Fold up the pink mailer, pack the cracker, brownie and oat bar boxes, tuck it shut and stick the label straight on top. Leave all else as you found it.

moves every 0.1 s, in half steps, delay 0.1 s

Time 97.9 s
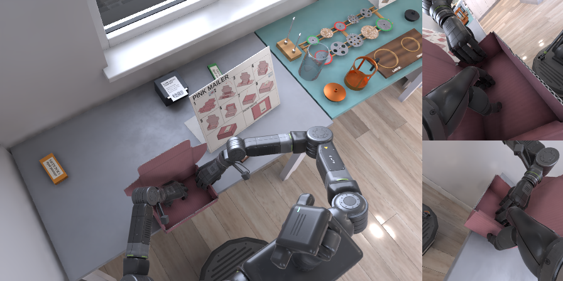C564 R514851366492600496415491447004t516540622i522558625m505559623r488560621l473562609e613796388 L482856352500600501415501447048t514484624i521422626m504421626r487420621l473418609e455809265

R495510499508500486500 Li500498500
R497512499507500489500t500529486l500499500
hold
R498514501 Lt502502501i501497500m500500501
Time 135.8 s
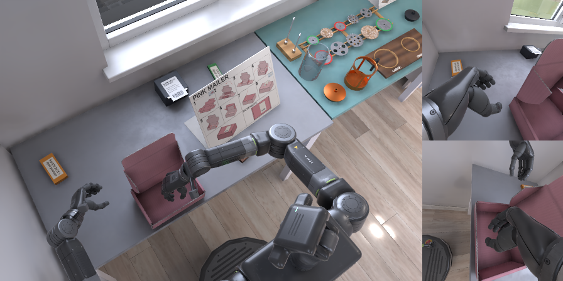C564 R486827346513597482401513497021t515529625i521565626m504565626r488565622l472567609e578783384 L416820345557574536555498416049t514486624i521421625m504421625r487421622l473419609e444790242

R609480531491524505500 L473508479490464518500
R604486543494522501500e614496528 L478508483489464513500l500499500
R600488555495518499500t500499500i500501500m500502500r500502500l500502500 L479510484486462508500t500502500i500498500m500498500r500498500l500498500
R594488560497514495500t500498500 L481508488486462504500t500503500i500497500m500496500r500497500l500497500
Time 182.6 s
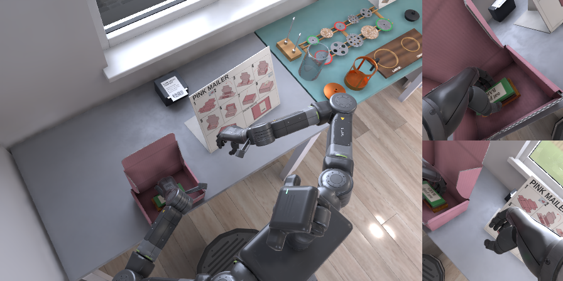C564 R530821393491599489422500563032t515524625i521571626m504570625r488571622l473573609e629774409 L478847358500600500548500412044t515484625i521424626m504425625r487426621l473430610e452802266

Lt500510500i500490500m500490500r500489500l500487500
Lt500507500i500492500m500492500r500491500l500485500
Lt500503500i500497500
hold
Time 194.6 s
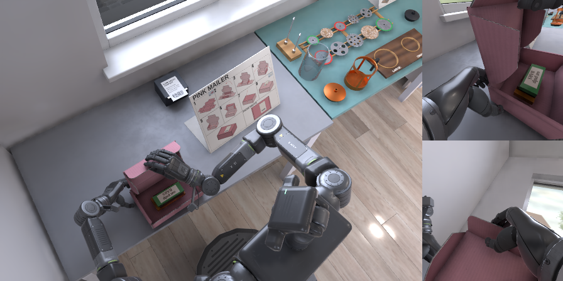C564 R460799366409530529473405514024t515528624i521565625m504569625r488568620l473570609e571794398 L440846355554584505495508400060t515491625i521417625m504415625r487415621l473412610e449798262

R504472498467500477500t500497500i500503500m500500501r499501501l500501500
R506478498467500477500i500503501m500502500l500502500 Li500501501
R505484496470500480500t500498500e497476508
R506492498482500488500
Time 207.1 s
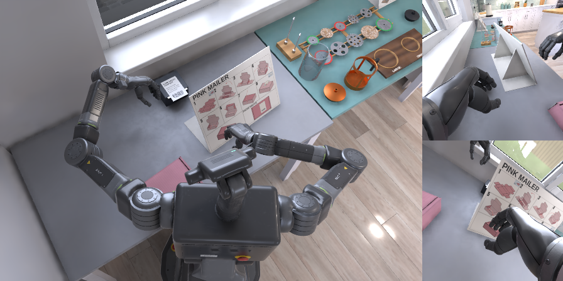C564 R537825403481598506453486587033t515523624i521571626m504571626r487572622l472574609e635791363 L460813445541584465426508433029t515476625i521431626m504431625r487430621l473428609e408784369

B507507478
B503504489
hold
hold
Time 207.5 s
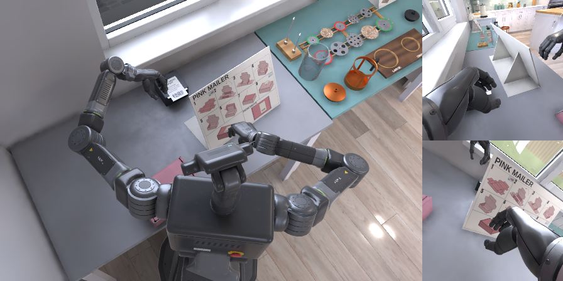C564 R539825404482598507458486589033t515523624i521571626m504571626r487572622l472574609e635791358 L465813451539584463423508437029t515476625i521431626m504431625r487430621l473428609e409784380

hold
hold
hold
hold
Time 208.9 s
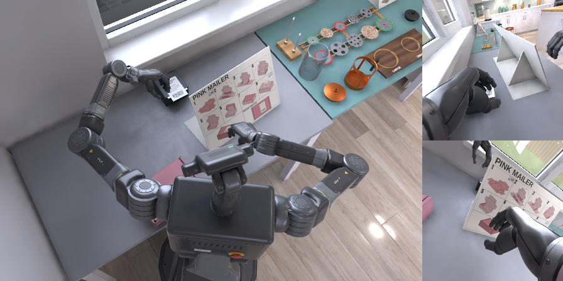C564 R539825404482598507458486589033t515523624i521571626m504571626r487572622l472574609e635791358 L468816454541587473426515435029t515476625i521431626m504431625r487430621l473428609e408785379

L527520526527486497500e490508486
L529522525529484496500e490508486
L530520523532482494500e489510483
L529518521534482495500e489510483
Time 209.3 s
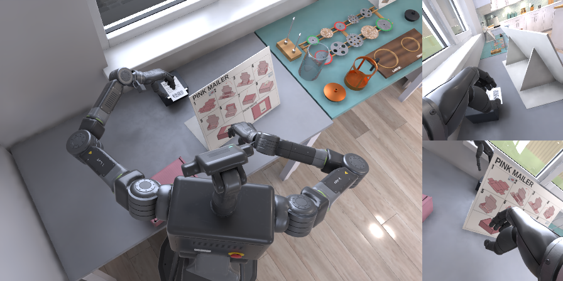C564 R539825404482598507458486589033t515523624i521571626m504571626r487572622l472574609e635791358 L473821461545589493433529432029t515476625i521431626m504431625r487430621l473428609e407787377

L526516518536482496500e489510483
L524512515536480494500e489508483
L522510510534478493500e488508481
L518508504534476493500e488508481
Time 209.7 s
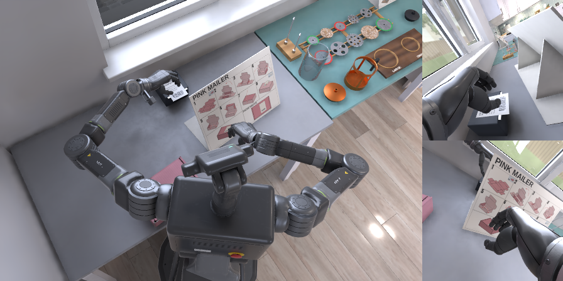C564 R539825404482598507458486589033t515523624i521571626m504571626r487572622l472574609e635791358 L479824466547586520443548433029t515476625i521431626m504431625r487430621l473428609e405788373

L513506498534476493500e488510479
L507502492532476492500
L501500485531476492500e488508479
L496496482530474494500e490508481
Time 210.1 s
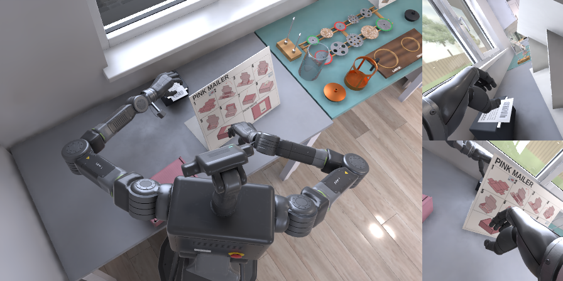C564 R539825404482598507458486589033t515523624i521571626m504571626r487572622l472574609e635791358 L481826467546575547456565438029t515476625i521431626m504431625r487430621l473428609e402790369

L494498476527474495500e492508482
L488496474524472494500e491504484
L483494471522474493500e491504484
L479494469519474494500e491504484
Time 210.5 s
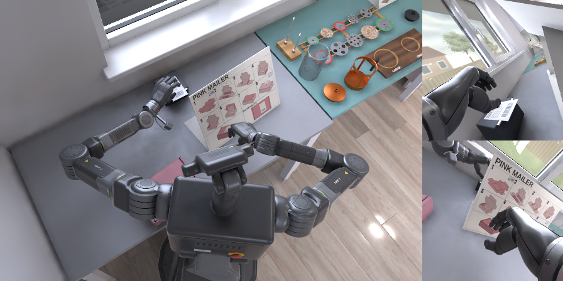C564 R539825404482598507458486589033t515523624i521571626m504571626r487572622l472574609e635791358 L480825464539564566468577444029t515476625i521431626m504431625r487430621l473428609e400791365

L477496469517476495500e493504485
L477496469512478496500e494502487
L478496471510480495500e495502490
L482496474510482497500e496502492
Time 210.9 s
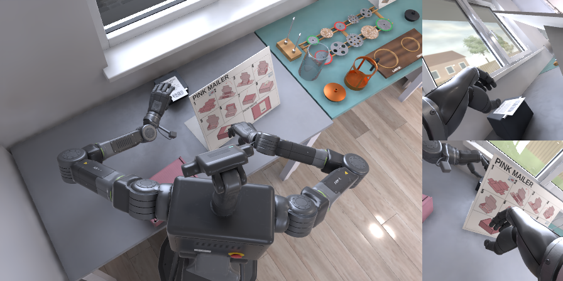C564 R539825404482598507458486589033t515523624i521571626m504571626r487572622l472574609e635791358 L474824458528553580482585450029t515476625i521431626m504431625r487430621l473428609e398792362

L484496479507484498500e498502495
L487498483504488499500e498500495
L489498488503492499500
hold
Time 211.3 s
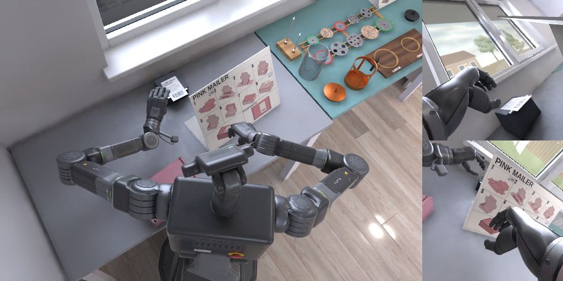C564 R539825404482598507458486589033t515523624i521571626m504571626r487572622l472574609e635791358 L470823454520548585489588453029t515476625i521431626m504431625r487430621l473428609e398792361

L499498497
L501496498502500501500
hold
L503498499
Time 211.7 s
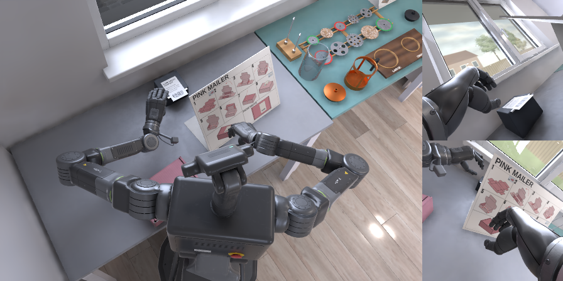C564 R539825404482598507458486589033t515523624i521571626m504571626r487572622l472574609e635791358 L469823453518547586491588454029t515476625i521431626m504431625r487430621l473428609e397792360

hold
L504516501
L508538503
L509554505
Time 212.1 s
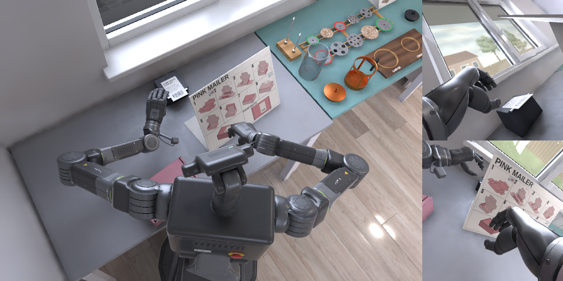C564 R539825404482598507458486589033t515523624i521571626m504571626r487572622l472574609e635791358 L470825453518547587490588454029t515476625i521431626m504431625r487430621l473428609e398792361

L513558507
L512556508500498500500
L514556509t500498500i500502500m500501500l500501500
L514538514m501500500r500504500l499504500
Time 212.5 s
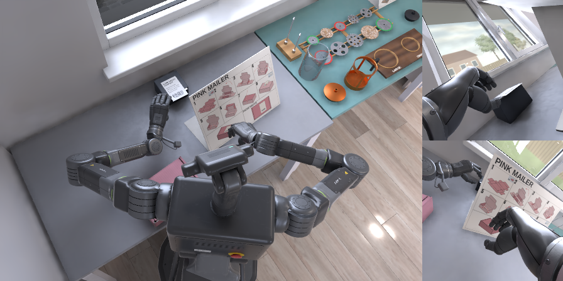C564 R539825404482598507458486589033t515523624i521571626m504571626r487572622l472574609e635791358 L472837455517547587491588454029t515475625i521431626m504431625r487430621l473428609e403799362

L517516519t500493499i500504499m500501500
L518500521t500498500i500502500m500503500r500502500l500502500
L518496521t500497499i500502499m500501500r500501500e514502520
L518496521t500501500i499500500r500500501
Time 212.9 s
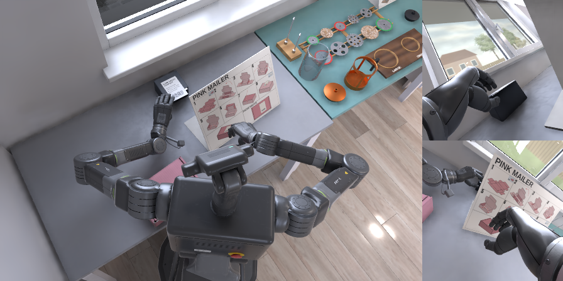C564 R539825404482598507458486589033t515523624i521571626m504571626r487572622l472574609e635791358 L475841459517547587491588454022t515471624i521435625m504433625r487433621l472432609e407803365

L518496521m500501500r500501500
L512496515i500499500m500502500
L504498506
hold
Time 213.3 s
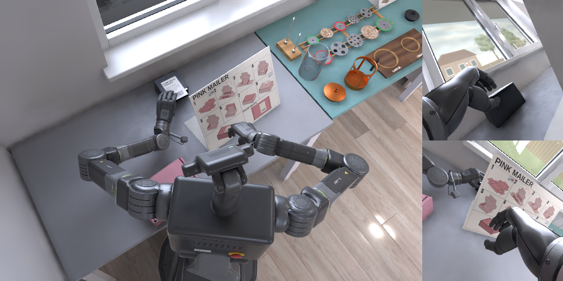C564 R539825404482598507458486589033t515523624i521571626m504571626r487572622l472574609e635791358 L478841463517547587491588454022t515471624i521435625m504434625r487434621l473432609e410804369

Ll500501500
Lt500496500i500503500m500505500r500504500l500505500
hold
Lt500496500i500503500m500505500r500504500l500505500
Lt500496500i500503500m500505500r500504500l500505500
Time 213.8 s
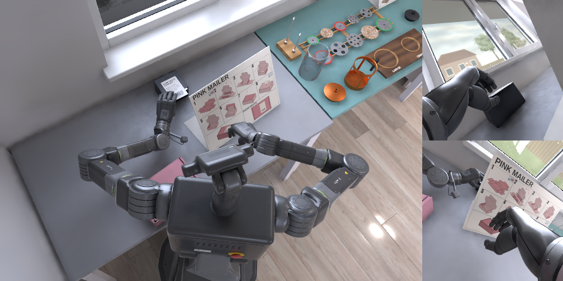C564 R539825404482598507458486589033t515523624i521571626m504571626r487572622l472574609e635791358 L478841463517547587491588454015t515468624i521437625m504439625r487438621l473436609e410804369

Lt500496500i500503500m500505500r500504500
Lt500496500i500503500m500505500r500504500l500505500
Lt500496500i500504500m500505500r500504500l500505500
Lt500496500m500505500r500504500l500505500
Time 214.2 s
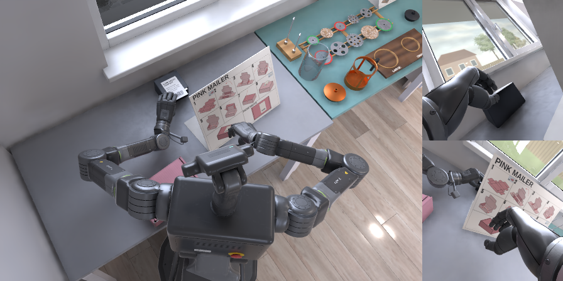C564 R539825404482598507458486589033t515523624i521571626m504571626r487572622l472574609e635791358 L478841463517547587491588454006t515464624i521440625m504445625r487442621l473442609e410804369

Lt500496500i500504500m500504500r500505500l500504500
Lt500501500i500504500m500500499r500505500
Li500504500
Li500504500m500500499
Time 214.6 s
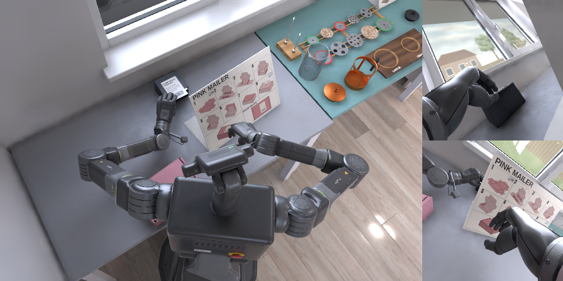C564 R539825404482598507458486589033t515523624i521571626m504571626r487572622l472574609e635791358 L478841463517547587491588454001t515462625i521445625m504446626r487447621l473446609e410804369

Lt500498499i500501500r500502500l500502500
Lt500493498i500501499m500502499
Lt501489497i500503498m500503499
Lt501488496i499504498r501502499
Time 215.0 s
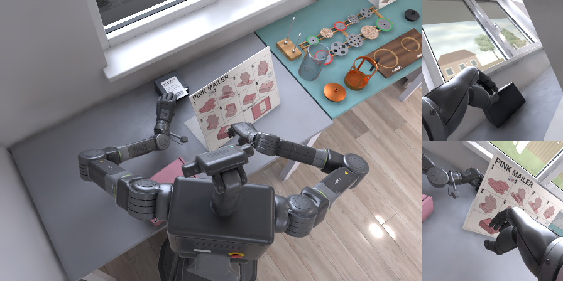C564 R539825404482598507458486589033t515523624i521571626m504571626r487572622l472574609e635791358 L478841463517547587491588454000t515461624i521446625m504446625r487450622l473448609e410804369

Lt501491497i499505498m500504498
Li499506498
Lm500505498
Lr500500501
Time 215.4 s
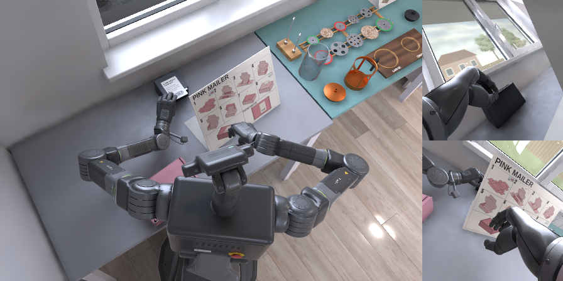C564 R539825404482598507458486589033t515523624i521571626m504571626r487572622l472574609e635791358 L478840463517547587491588454000t515459623i520446625m504446625r488451621l473449609e410804369

hold
L503498497
L505496491r500502499
L510490484
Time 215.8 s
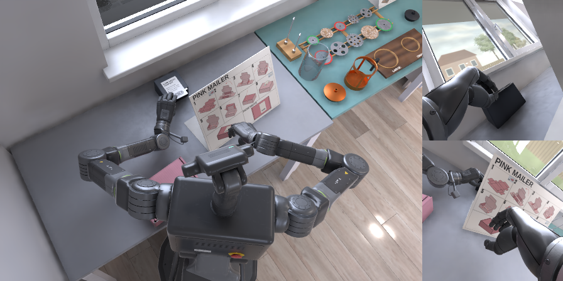C564 R539825404482598507458486589033t515523624i521571626m504571626r487572622l472574609e635791358 L478840463517547587491588454000t515459623i520446625m503446625r488451622l473449609e410804369

L515486476
L518474468
L515452465
L511432468
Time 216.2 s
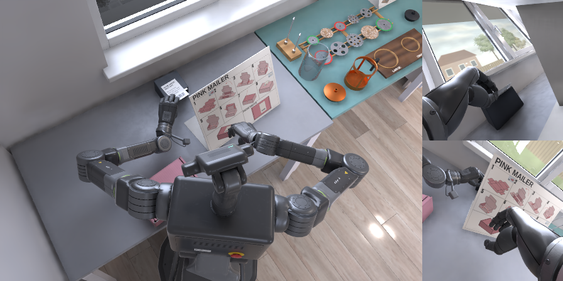C564 R539825404482598507458486589033t515523624i521571626m504571626r487572622l472574609e635791358 L480837458517547587491588454000t515458623i520447625m503447625r488452621l473449609e409804367

L506424470
L497420473
L492420476e469456491
L487420476
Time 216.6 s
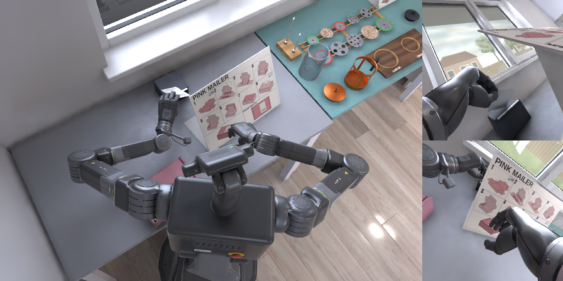C564 R539825404482598507458486589033t515523624i521571626m504571626r487572622l472574609e635791358 L481822452517547587491588454000t515459623i520447625m504448625r488452621l473449609e404799365

L485420478
L486432480
L493458489
L499484497
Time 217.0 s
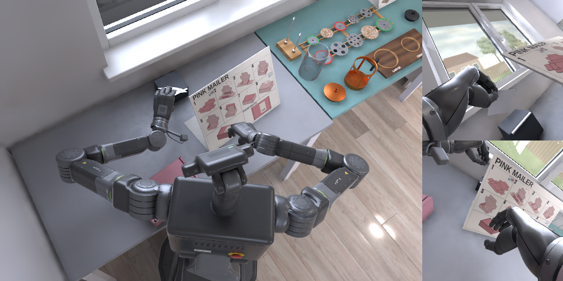C564 R539825404482598507458486589033t515523624i521571626m504571626r487572622l472574609e635791358 L478809448517547587491588454000t515458623i520447625m504448625r488452621l473449609e398790362

Lt500493498l500501500
hold
hold
hold
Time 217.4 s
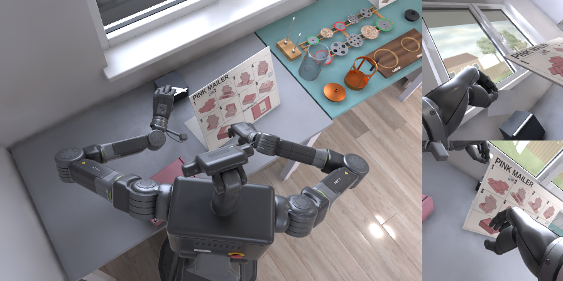C564 R539825404482598507458486589033t515523624i521571626m504571626r487572622l472574609e635791358 L478807448517547587491588454000t515459623i520447625m504448625r488452621l473449609e397789362

hold
L500500500
hold
hold
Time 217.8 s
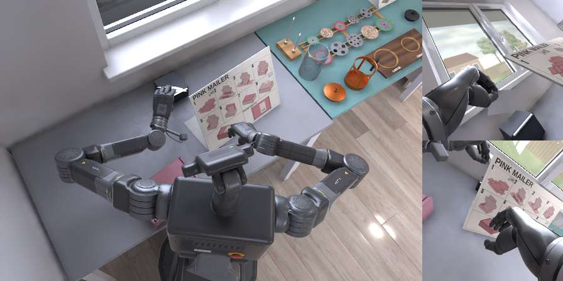C564 R539825404482598507458486589033t515523624i521571626m504571626r487572622l472574609e635791358 L478807448517547587491588454000t515458623i520447625m503448625r488452621l473449609e397789362

L501498498
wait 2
B499499503
B497495511
B495491521
B493486532
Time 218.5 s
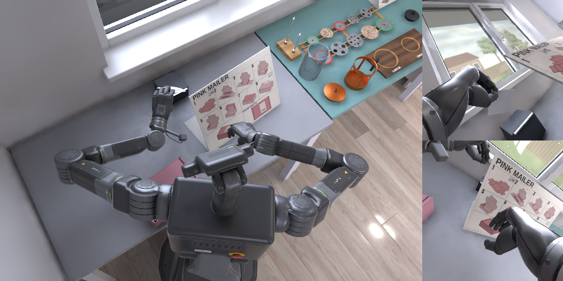C564 R539825404482598507456486589033t515523624i521571626m504571626r487572622l472574609e635791359 L476807448516547587492588454000t515458623i520447625m504448625r488452621l473449609e397789360

B491482541
B489478549
B487475557
B485471565
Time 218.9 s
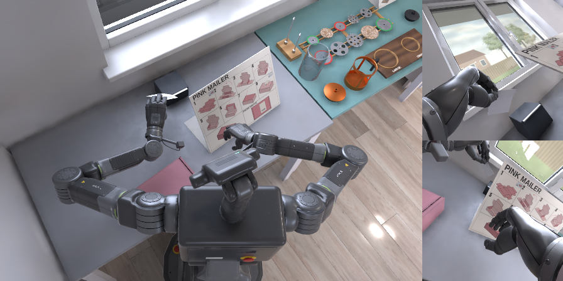C564 R535825401481598504446486583033t515523624i521571626m504571626r487572622l472574609e636791368 L468807437506547588497588453000t515458623i520447625m504448625r488452621l473449609e400789341

Lt499493498i500506498m501504498 B484468571
B484466575
B484465578
B483464581
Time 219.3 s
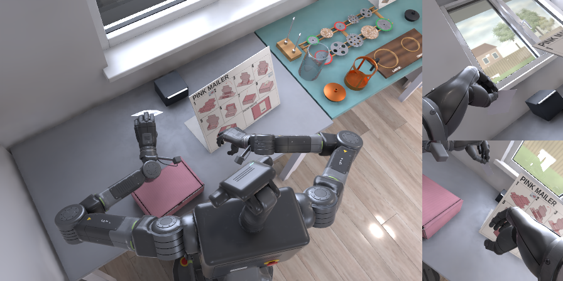C564 R529825395480598501430486570033t515523624i521571626m504571626r487572622l472574609e635791383 L456807416488547588506588454000t515459624i521447625m504448625r488452621l473449609e409789309

B483464581
B483464580
B483465578
B483467575
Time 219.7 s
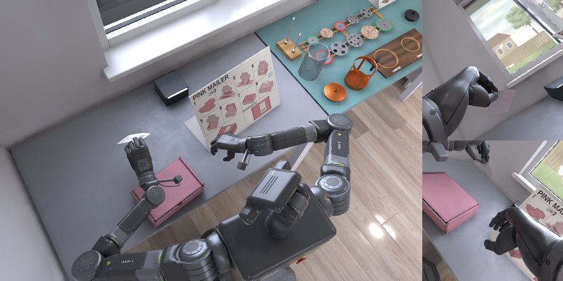C564 R524825387481598496415486551033t515523624i521571626m504571626r487572622l472574609e629791401 L448807390467547582517588457000t515459624i521447625m504448625r488452621l473449609e428789274

B485469570
B486471564
B487474559
B489478551
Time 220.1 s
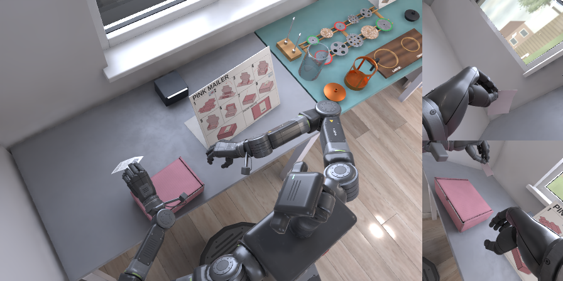C564 R522825378482598492406486532033t515523624i521571626m504571626r487572622l472574609e621791415 L447807365450547573526588461000t515459624i521447625m504448625r488452621l473449609e452789248

B491481542
B492485533
B494490523
B497495512
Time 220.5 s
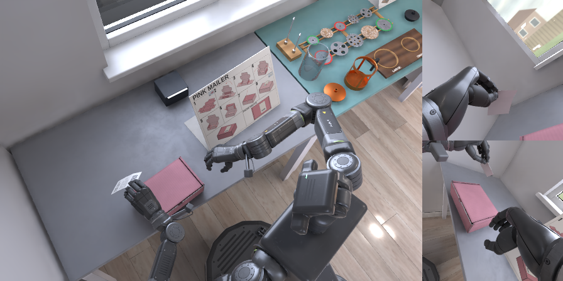C564 R521825373483598489403486520033t515523624i521571626m504571626r487572622l472574609e615791422 L448807351441547566531588465000t515459624i521447625m504448625r488452621l473449609e469789234

hold
hold
hold
hold
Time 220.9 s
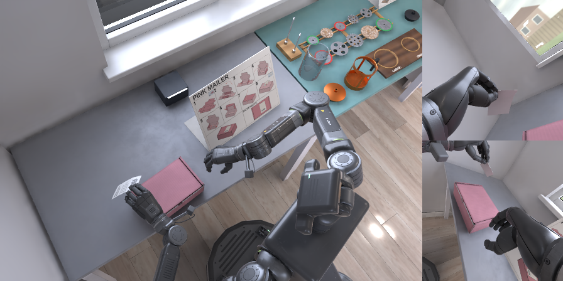C564 R521825372484598489403486518033t515523624i521571626m504571626r487572622l472574609e614791423 L449807348440547564532588466000t515459624i521447625m504448625r488452621l473449609e472789232

hold
R470498513501486496500 L515500500504512493500
R437496527504470493500 L525502499511522487500
R416492533504462491500 L529504498514528483500
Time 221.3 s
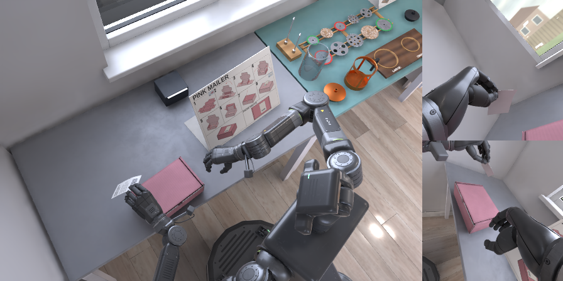C564 R519825373485598489402487515033t515523624i521571626m504571626r487572622l472574609e612791423 L450807348442547566532588466000t515459624i521447625m504448625r488452621l473449609e472789232

R416492533504462491500 L527504500513530482500
R416492533504462491500 L530504502513530482500
R418492534504464493500 L531504499514530483500
R418492534506464492500 L532506501514530483500
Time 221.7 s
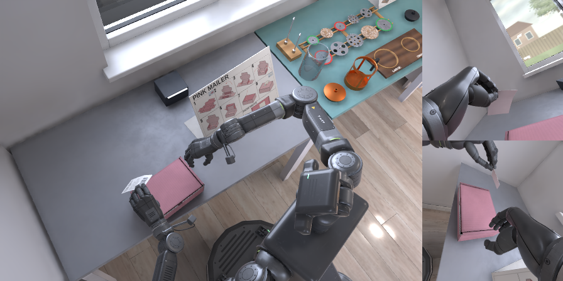C564 R502824380496599489401494488033t515523624i521571626m504571626r487572622l472574609e598784424 L456808349463546581537587467000t515459624i521447625m504448625r488452621l473449609e473787227

R425492530504466493500 L530506502513530482500
R453494518503476495500 L530508502513530482500
R486498508 L528512502513528482500
R503498503 L529514506513530482500
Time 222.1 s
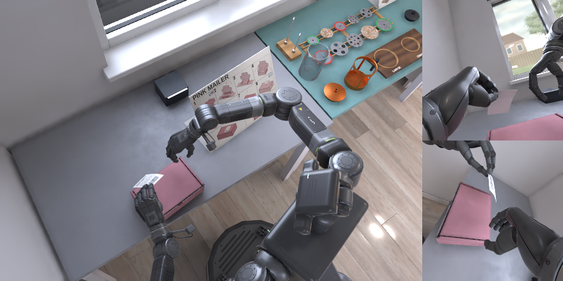C564 R487823385504600491406500466033t515523624i521571626m504571626r487572622l472574609e583781419 L462810349486541590540586467000t515459624i521447625m504448625r488452621l473449609e475787225

L529518508513530482500
L525530514512524484500
L523536516509518489500
L518526511505510494500
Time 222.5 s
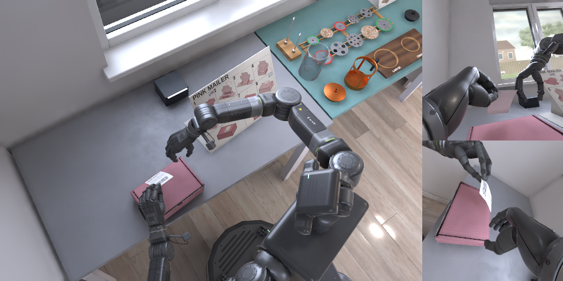C564 R487823385503600492406500465033t515523624i521571626m504571626r487572622l472574609e583781419 L468814351508533594544584467000t515459624i521447625m504448625r488452621l473449609e474790228

hold
hold
hold
hold
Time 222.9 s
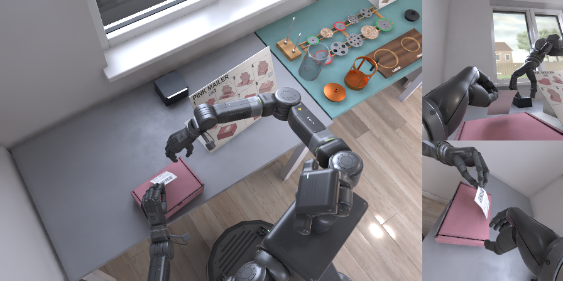C564 R487823385503600492406500465033t515523624i521571626m504571626r487572622l472574609e583781419 L470818353513530594545583467000t515459624i521447625m504448625r488452621l473449609e474792230

L502504499501498498500t500492497
L502508499503498495500
L504512499504496493500
L502512499504496493500
